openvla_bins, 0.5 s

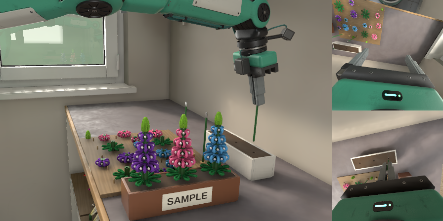R 230 -27 775, 20 93 32, 36 24 -90, 4. L -127 -342 1042, -2 97 25, -39 -24 89, 110. Base. Camera 358, 2 -97 -25

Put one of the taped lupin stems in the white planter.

130 150 135 126 128 126 1 128 128 128 128 128 128 255 128 128 128
